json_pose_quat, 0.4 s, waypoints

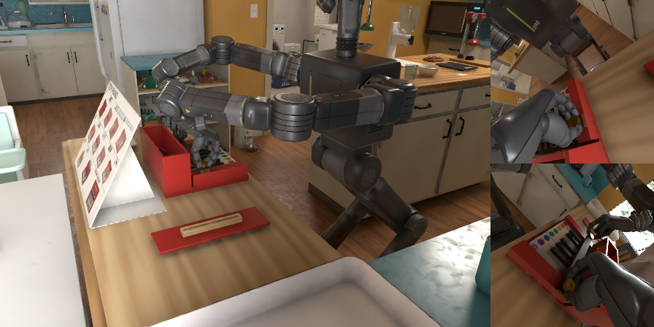R 482 -261 951, 14 0 -99, -11 99 -1, 17, tips 13 30 124, 23 62 124, 7 61 124, -9 40 61, -21 40 55. L 485 -21 952, 11 -12 -99, 97 21 8, 15, tips 18 -33 123, 23 -62 124, 5 -64 124, -10 -40 60, -21 -40 54. Base. Camera 835 928 1416, -41 -81 -42, -89 45 1
{"right": {"position": [0.482, -0.261, 0.951], "rotation": [0.068, -0.054, 0.996, -0.002], "gripper": 0.017, "thumb": [0.013, 0.030, 0.124], "index": [0.023, 0.062, 0.124], "middle": [0.007, 0.061, 0.124], "ring": [-0.009, 0.040, 0.061], "little": [-0.021, 0.040, 0.055]}, "left": {"position": [0.485, -0.021, 0.952], "rotation": [0.081, 0.627, 0.774, -0.011], "gripper": 0.015, "thumb": [0.018, -0.033, 0.123], "index": [0.023, -0.062, 0.124], "middle": [0.005, -0.064, 0.124], "ring": [-0.010, -0.040, 0.060], "little": [-0.021, -0.040, 0.054]}, "base": [0.000, 0.000, 0.000]}

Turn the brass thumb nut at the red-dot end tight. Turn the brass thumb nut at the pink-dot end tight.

{"right": {"position": [0.480, -0.259, 0.952], "rotation": [0.071, 0.002, 0.997, -0.006], "gripper": 0.003, "thumb": [0.019, 0.046, 0.119], "index": [0.022, 0.056, 0.123], "middle": [0.006, 0.055, 0.122], "ring": [-0.010, 0.041, 0.057], "little": [-0.021, 0.041, 0.052]}, "left": {"position": [0.483, -0.022, 0.953], "rotation": [0.079, 0.674, 0.735, -0.015], "gripper": 0.000, "thumb": [0.016, -0.058, 0.113], "index": [0.022, -0.052, 0.121], "middle": [0.006, -0.052, 0.119], "ring": [-0.010, -0.042, 0.056], "little": [-0.021, -0.041, 0.052]}}
